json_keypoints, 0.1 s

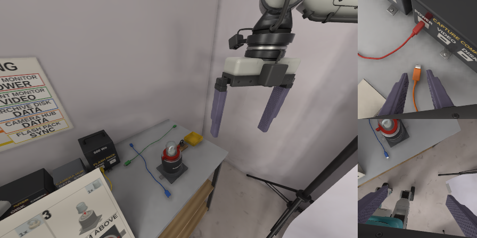R 386 -211 1210, 0 0 -100, 0 -100 0, 128. L 362 537 841, 2 27 -96, 100 -9 0, 40. Base. Camera 158 -14 1391, 85 -13 -51, -16 -99 0
{"right": {"points": [386.0, -211.1, 1330.1, 386.0, -137.0, 1210.2, 386.1, -285.0, 1210.0]}, "left": {"points": [358.8, 505.1, 956.3, 391.4, 534.8, 840.8, 331.9, 540.0, 840.8]}, "base": [0.0, 0.0, 0.000]}

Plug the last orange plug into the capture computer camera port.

{"right": {"points": [386.5, -211.1, 1329.8, 386.6, -137.1, 1209.8, 386.6, -285.1, 1209.8]}, "left": {"points": [356.7, 506.3, 932.0, 389.7, 536.8, 816.8, 330.3, 542.5, 816.7]}}
